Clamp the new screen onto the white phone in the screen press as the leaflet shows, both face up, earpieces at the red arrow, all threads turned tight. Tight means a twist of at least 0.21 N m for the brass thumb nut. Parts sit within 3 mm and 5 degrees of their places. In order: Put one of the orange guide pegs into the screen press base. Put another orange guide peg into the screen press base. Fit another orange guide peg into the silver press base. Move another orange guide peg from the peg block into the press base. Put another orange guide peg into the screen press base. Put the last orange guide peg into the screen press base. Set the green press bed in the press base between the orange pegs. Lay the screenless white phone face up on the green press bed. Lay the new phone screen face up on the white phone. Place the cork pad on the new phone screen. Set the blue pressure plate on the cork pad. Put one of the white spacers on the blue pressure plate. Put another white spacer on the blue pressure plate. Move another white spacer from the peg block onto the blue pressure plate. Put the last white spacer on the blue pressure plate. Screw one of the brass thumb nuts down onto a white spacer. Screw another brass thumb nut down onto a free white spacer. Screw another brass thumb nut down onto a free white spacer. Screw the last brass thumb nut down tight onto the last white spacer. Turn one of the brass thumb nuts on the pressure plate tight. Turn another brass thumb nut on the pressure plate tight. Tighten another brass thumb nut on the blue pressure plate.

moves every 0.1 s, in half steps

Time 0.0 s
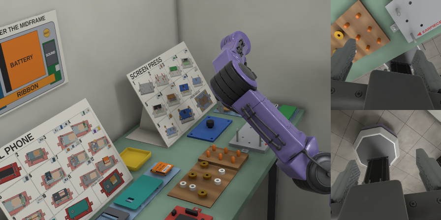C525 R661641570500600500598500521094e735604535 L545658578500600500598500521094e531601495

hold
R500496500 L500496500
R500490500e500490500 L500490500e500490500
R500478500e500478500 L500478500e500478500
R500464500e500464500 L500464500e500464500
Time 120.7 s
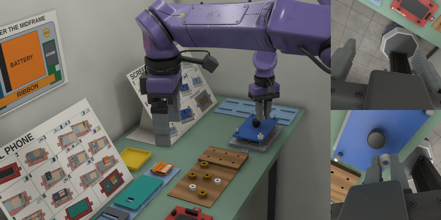C525 R573677594499600499597501523018e597542582 L490604444500600500523500597094e559545395

R595508606e577510564
R578516588e558518555
R560524567e535522543
R537520541e515518527
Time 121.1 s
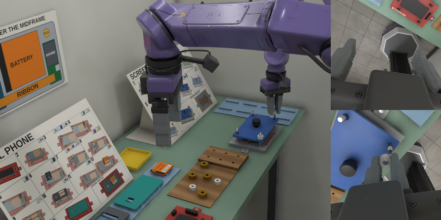C525 R585680607499600499597501523018e607545592 L490603444500600500523500597094e559545395

Re505510514
R505504509
R502502504501500498500
R502500501
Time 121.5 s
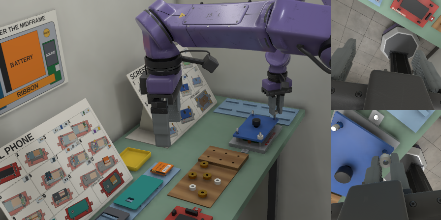C525 R587681609500600500597500523018e608546594 L490604444500600500523500597094e559545395

hold
hold
R500500497
R500502497
R500502497
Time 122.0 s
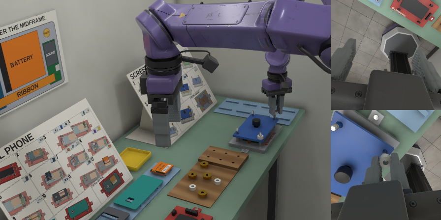C525 R587681609500600500597500523018e607546593 L490604444500600500523500597094e559545395

R500504497
R498512499
R500522500
R500530500
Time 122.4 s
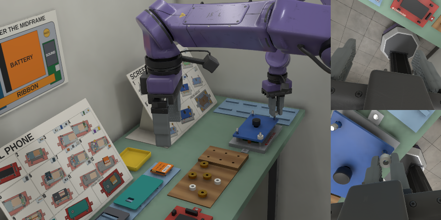C525 R587682609500600500597500523018e606547594 L490603443500600500523500597094e559545395

R500538500
R500540500
R499532504
R499522504
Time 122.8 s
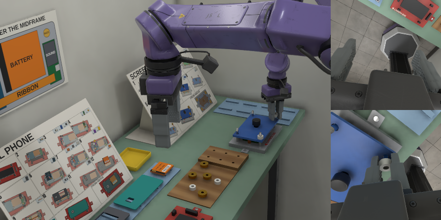C525 R586686609500600500597500523018e603550595 L490604444500600500523500597094e559545395

hold
hold
hold
hold
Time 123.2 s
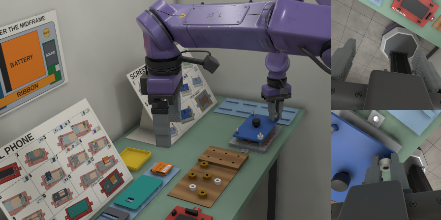C525 R586686609500600500597500523018e603550596 L490604443500600500523500597094e559545395

R503496500
R503482500
R503470500
R503462500
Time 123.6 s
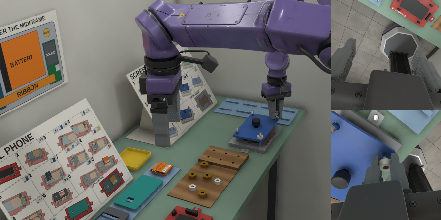C525 R587684609500600499597500523018e605549595 L490604444500600500523500597094e559545395

R502470501
hold
hold
hold
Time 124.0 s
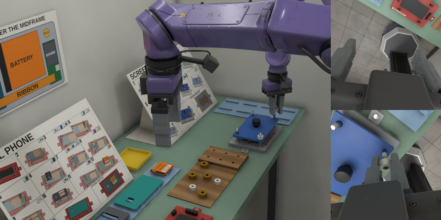C525 R587681609500600500597500523018e607546593 L490604444500600500523500597094e559545395

R500500500
hold
hold
hold
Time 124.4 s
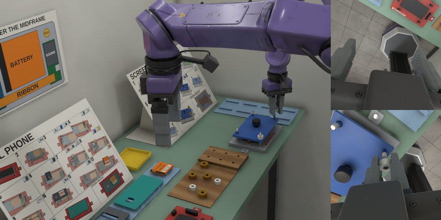C525 R587681608500600500597500523018e607546593 L490603444500600500523500597094e559545395

R498502499490500497500e532512524
R500506497476500494500
R500508497466500491500
R502510497459500491500
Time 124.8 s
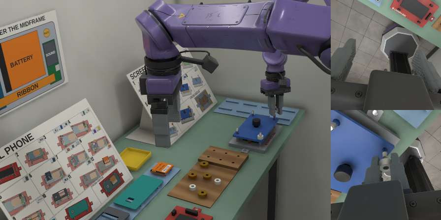C525 R587682608503599488597500523018e614549598 L490604444500600500523500597094e559545395

R501508496459500491500
R501508496462500491500e530552543
R498504496471500492500e509538527
R500504497479500494500
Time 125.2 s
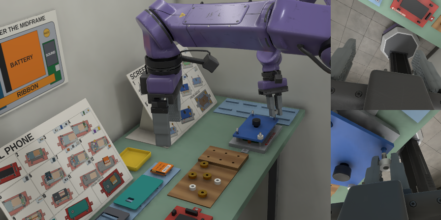C525 R587683608508595469597500523018e620557606 L490604444500600500523500597094e559545395

hold
hold
hold
hold
R498500499
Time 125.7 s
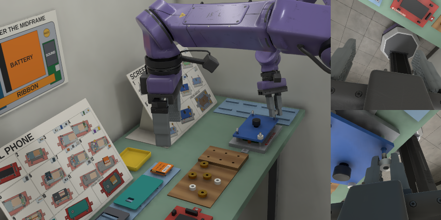C525 R587683608508594466597500523018e620559607 L490603444500600500523500597094e559545395

hold
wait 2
R498500499
R498502499
hold
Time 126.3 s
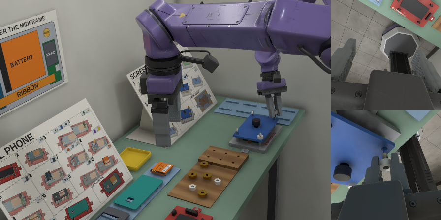C525 R586683607508594466597500523018e620559607 L490604444500600500523500597094e559545395

R500504500
R500504500
R500506500
R500508500
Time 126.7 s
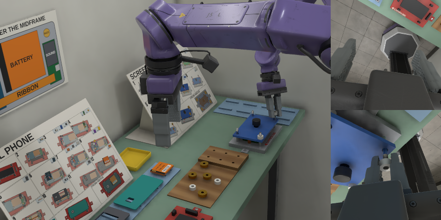C525 R586684607508594466597500523018e619560607 L490604444500600500523500597094e559545395

R500510500
R500510500
R500500500
hold
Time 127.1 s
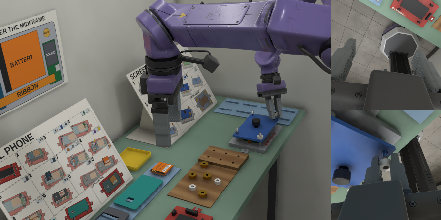C525 R586685607508594466597500523018e619560608 L490604444500600500523500597094e559545395

hold
hold
hold
hold
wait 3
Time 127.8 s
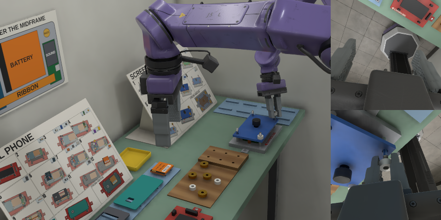C525 R586684607508594466597500523018e619560607 L490604444500600500523500597094e559545395

R503502500
R503506500
R501508498
R500508500
R500508500
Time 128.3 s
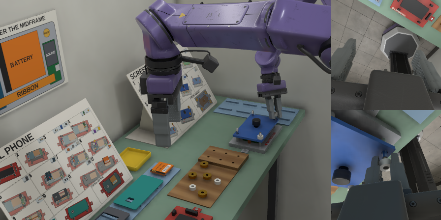C525 R587685607508594466597500523018e619560608 L490604444500600500523500597094e559545395

R500508500
hold
hold
R500502500
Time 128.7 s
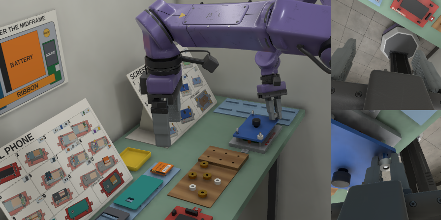C525 R587686607508594466597500523018e619561608 L490604444500600500523500597094e559545395

hold
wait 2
R500500500500500500512
hold
hold
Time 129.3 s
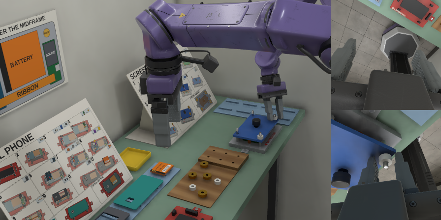C525 R587686607508594466597500523030e618561608 L490604444500600500523500597094e559545395

hold
R500496500
R500492500
R500484500506500502500
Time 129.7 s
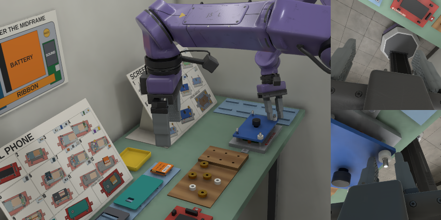C525 R587686607508594466597500523030e619561608 L490604444500600500523500597094e559545395

R499478502516500505500
R500474503529500508500
R500472503538500509500
R499470504543500510500
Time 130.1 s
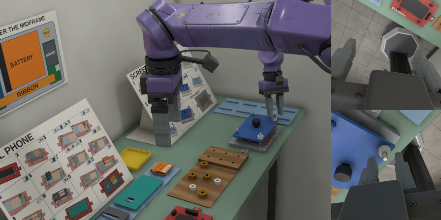C525 R587682608505598480597500523030e617554603 L490604444500600500523500597094e559545395

R498472503543500510500
R492474497537500508500
R482476484525500507500
R463476463
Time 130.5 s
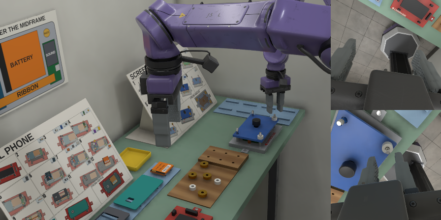C525 R585678607500600499597500523030e608544592 L490604444500600500523500597094e559545395

R438480439
R420486418
R405492404
R400496397
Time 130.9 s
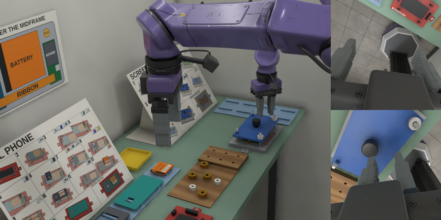C525 R572675595500600501597500522030e599541582 L490604444500600500523500597094e559545395

R398498393e432504437
R398500393e437508438
R398500393e441512436
R395500394
